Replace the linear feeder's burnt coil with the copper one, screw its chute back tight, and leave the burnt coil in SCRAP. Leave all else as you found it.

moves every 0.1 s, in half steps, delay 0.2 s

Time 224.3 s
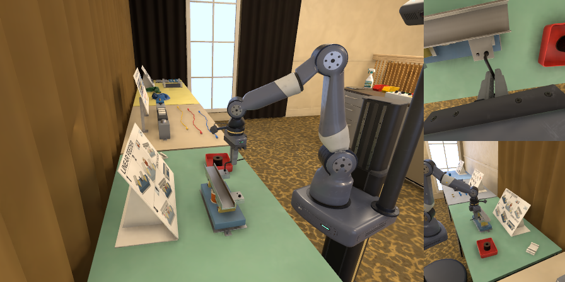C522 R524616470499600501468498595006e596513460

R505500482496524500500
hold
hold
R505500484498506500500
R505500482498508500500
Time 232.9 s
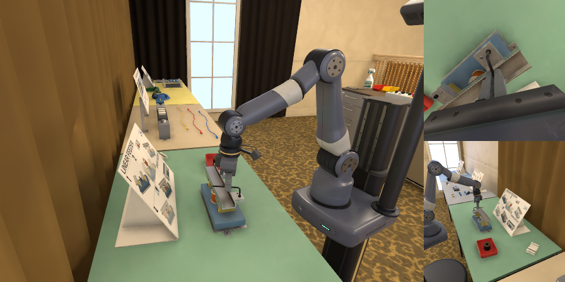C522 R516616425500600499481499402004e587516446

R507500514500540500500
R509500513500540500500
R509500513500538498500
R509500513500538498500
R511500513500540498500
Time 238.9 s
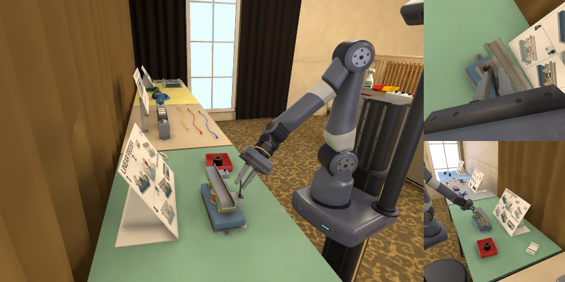C522 R526615428441566454422439513018e613510456

R500498500500502530500
R500496502502504534500
R498496502502504532500
R498498504503504524500
R500498504501502514500
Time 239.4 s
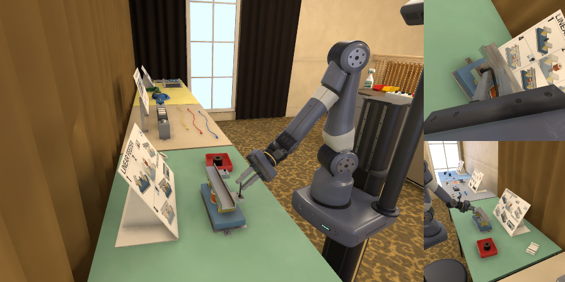C522 R526614427424548456442420513018e608511455

hold
R500500500
hold
R500500500500500500482
hold
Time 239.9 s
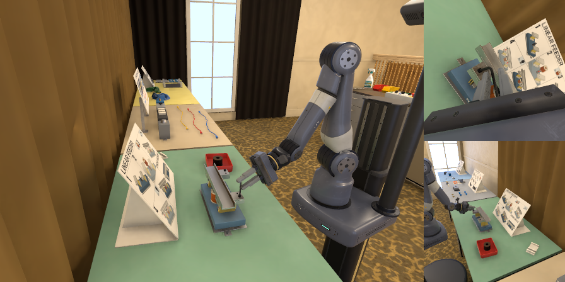C522 R526614427418539458451414513018e602512455

hold
hold
R500498500502500500500
R500498498508500498500
R500498496514500497500
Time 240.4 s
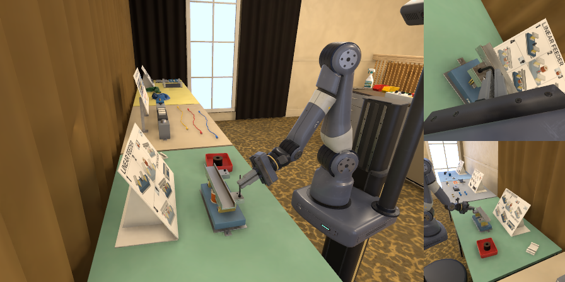C522 R526614427418539458451414513005e602512455

R500494498
R502486500504500500500
R502476500
R498468504498500500500
R489456515492500503500
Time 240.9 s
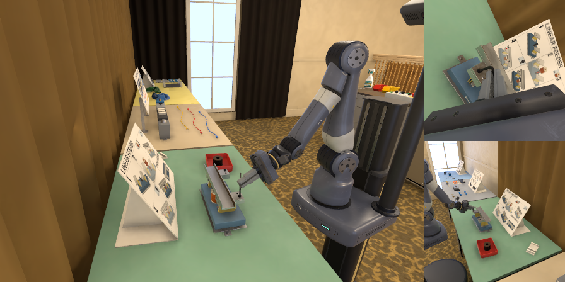C522 R526613427419543461451413507005e608510455

R480448531484500507500
R471456548472496504500
R464472560466492500500
R469484552468490496500
R478488539474492492500
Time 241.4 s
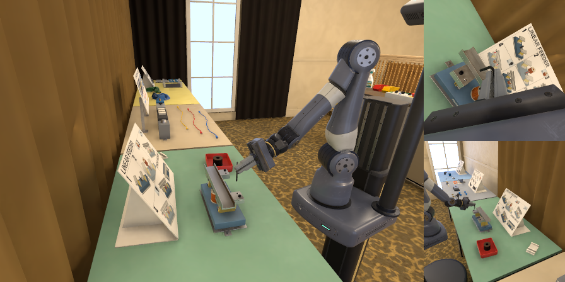C522 R522601433418536455453413517005e615510456

R489494521486496495500
R498498506
hold
hold
hold
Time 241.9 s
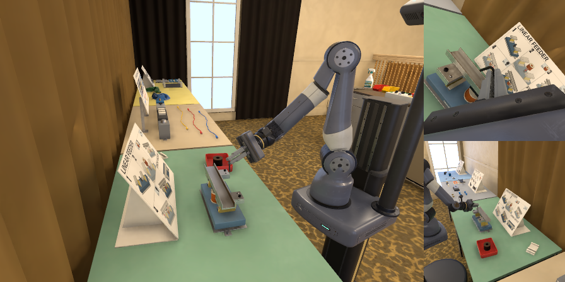C522 R517599441422529445449420530005e606511460

B500494500
B499482500
B497469500
B496459500
B496450500
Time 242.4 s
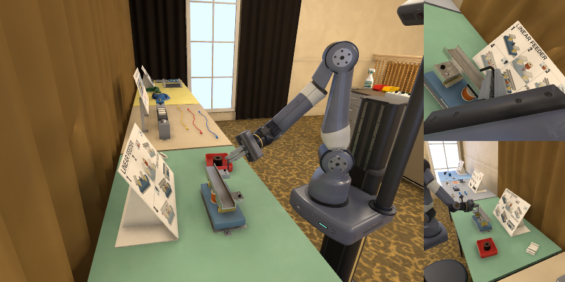C522 R515599445422529445449419530005e605511463

B496444500
B495437500
B495436500
B495437500
B495439500
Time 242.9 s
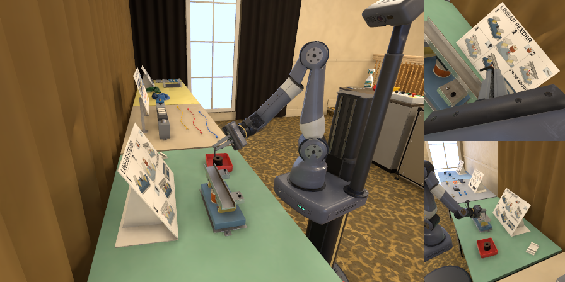C522 R503599473422529445449420530005e594511489

B496446500
B497454500
B497464500
B498476500
R502498496500500500500 B499488500
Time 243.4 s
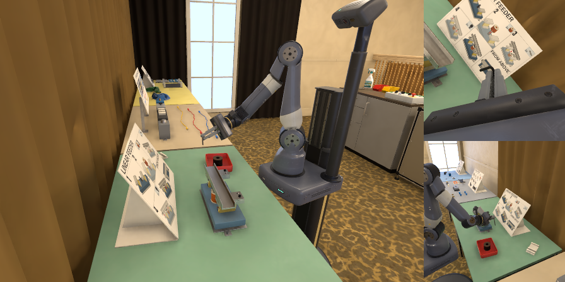C522 R491599500422529445449420530005e581511517

hold
hold
hold
hold
R483508509492496494500
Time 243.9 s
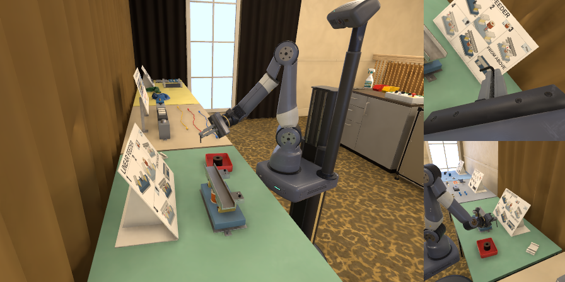C522 R489599504422529445449420530005e579511523

R463518520483490487500
R440532534475486476500
R427540542470484468500
R425544545472486460500
R425546547479488455500
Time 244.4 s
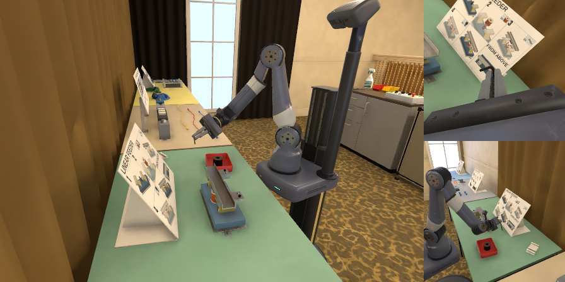C522 R480604509431531435436432536005e566514529

R425546547485492451500
R425546547491496447500
R425544547495502448500
R427544548499508446500
R431542546505512448500
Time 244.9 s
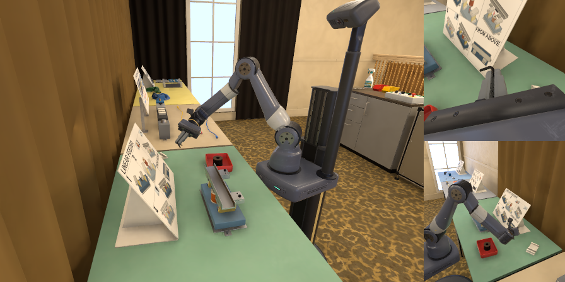C522 R459616521454546424411474538005e542528541

R431540546509518450500
R433538544511524451500
R437536542515526455500
R439534542517530457500
R443532541516532461500
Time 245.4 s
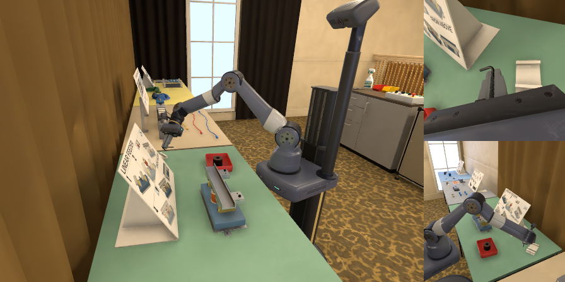C522 R440628533471568433415514550005e526544546

R456524533514528471500
R469518522511522481500
R485506511507512490500
hold
hold
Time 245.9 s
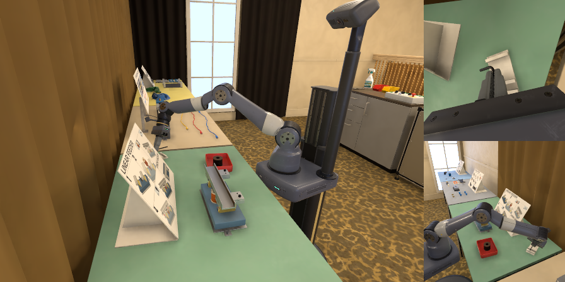C522 R427635542479583448435528571005e516559546

hold
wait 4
R498502496500498502500
R490508493
R483516491502498502500
R479520491502498502500
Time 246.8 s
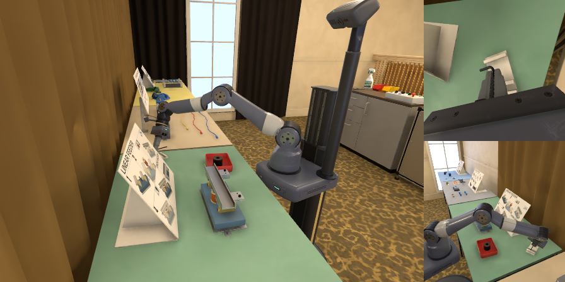C522 R427636542479583449435527571005e515560546

R481520489502496504500
R485520491
R490516495
R498514498
R502506500
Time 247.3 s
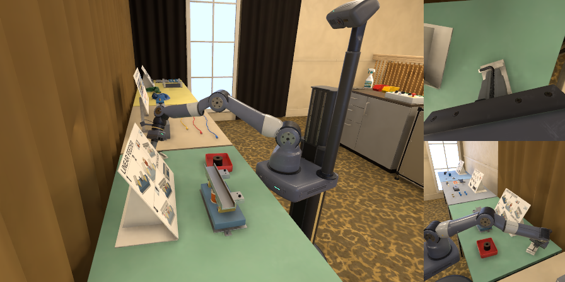C522 R421641539479583449433525569005e511567545

R502506500
R502506500502500500500
hold
hold
R502502500500500500512
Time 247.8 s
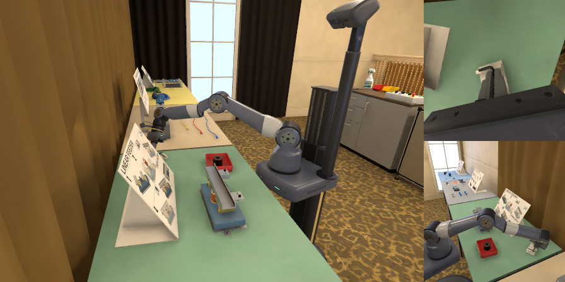C522 R421643539478583449433525570005e511569545

hold
hold
hold
R504496500
R506488504
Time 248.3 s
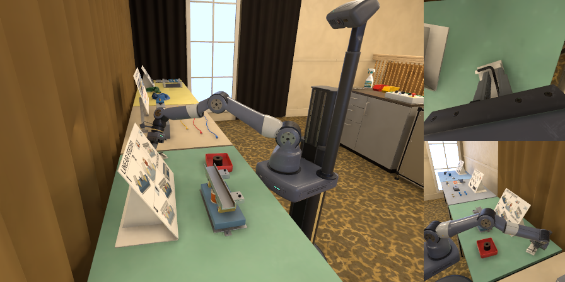C522 R421644540478583449433525570017e511569545

R505478508
R507454510
R509434511502500500500
R518424505504500502500
R528424498508502502500
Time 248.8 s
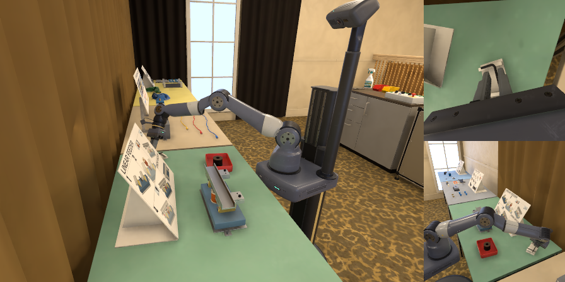C522 R422637541478583449433525570017e512567546

R545434493518506507500
R559450492525510512500
R573452490529510514500
R581450491531512514500
R585446489533512514500
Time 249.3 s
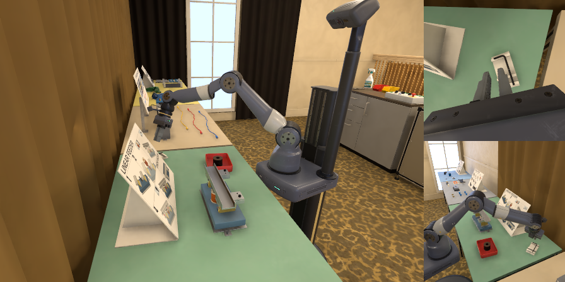C522 R433620541470588463436509576017e524544540

R587446489533512514500
R585448489533512512500
R581450489531512512500
R567458492525510510500
R548468495518508507500
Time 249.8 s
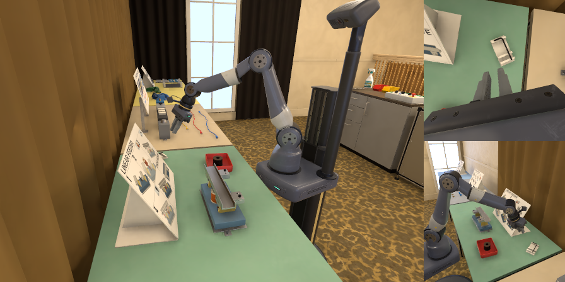C522 R455606538455589495445477581017e553519527

R524484497510504505500
R508496498
R502502500500500498500
hold
hold
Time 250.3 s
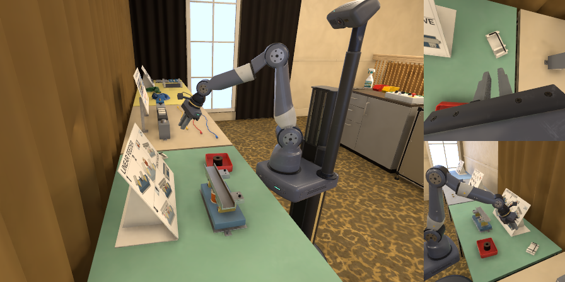C522 R464601537450586507451465580017e568513522

hold
hold
R500500502
hold
hold
R500500500
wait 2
R500500500500500500540
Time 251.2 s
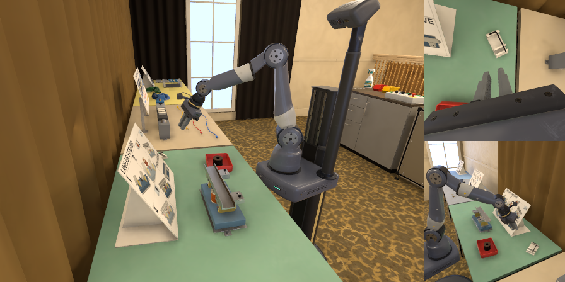C522 R463601537451587507451465580017e567513522

R500500500500500500540
R502500500500500500540
R502498500500500500540
R502498500500500500540
R500500500500500500540
R500500500500500500540
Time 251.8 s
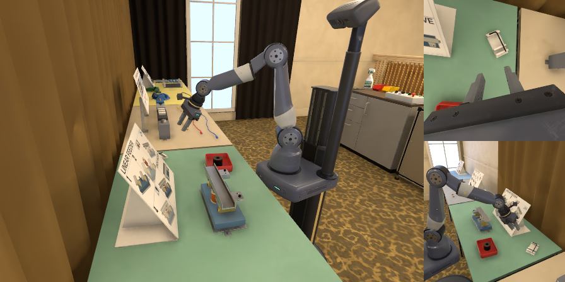C522 R464601537451587507451465580046e567513522

R500500500500500500540
R502500500500500500537
hold
hold
hold
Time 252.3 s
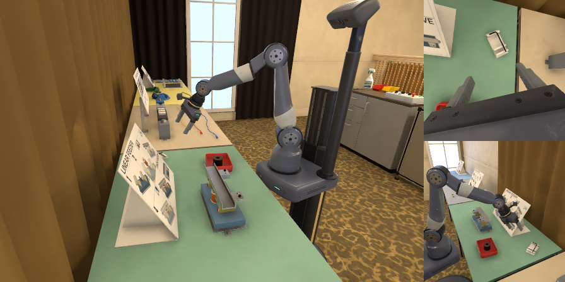C522 R463601537451587507450465580091e567513522

hold
R500498500
hold
hold
hold
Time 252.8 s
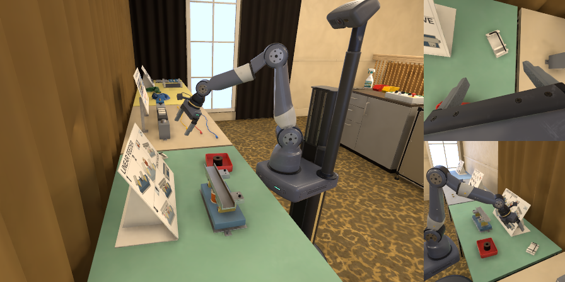C522 R464601537451587507450465580110e567513522

hold
hold
hold
hold
hold
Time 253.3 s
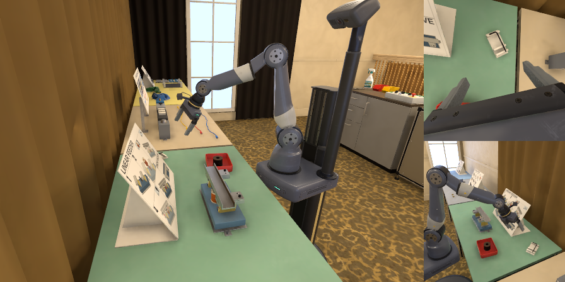C522 R463601537451587507450465580110e567513522

done
